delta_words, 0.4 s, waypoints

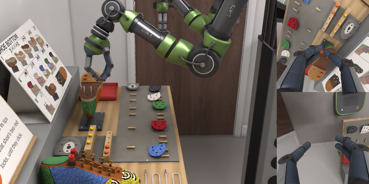R 111 466 1797, 0 100 0, -3 0 -100, 65, tips 0 -41 146, 12 40 146, -12 40 146. L -142 480 1198, 4 100 2, -91 4 -42, 3, tips 0 10 145, 12 -8 147, -12 -11 147. Base. Camera 710, -1 41 91, 100 1 0

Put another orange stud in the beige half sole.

R right 0 tipaway 0 close 1t500500500i500500500m500500500 L left 27 down 7 away 133 ccw 4 close 3t500496498i500503499m500503499 B500500500
